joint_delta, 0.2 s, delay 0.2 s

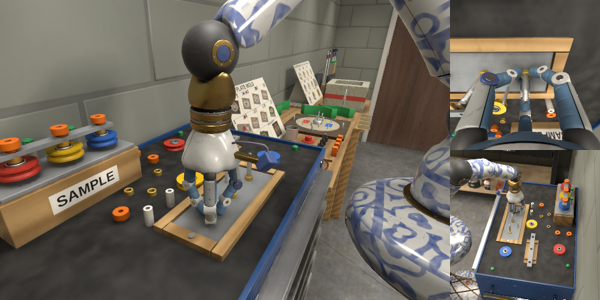R joints -3 34 43 103 -29 54 -1, 430 268 23, 0 0 -100, 50 87 0, 14, tips 0 -14 147, 14 8 146, -12 7 147. Torso joints 574. Base. Camera 234 569 295, 45 -79 -41, -87 -50 1

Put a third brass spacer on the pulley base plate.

R502501504499498502486497t500501500i499500500m501500500 B500500500
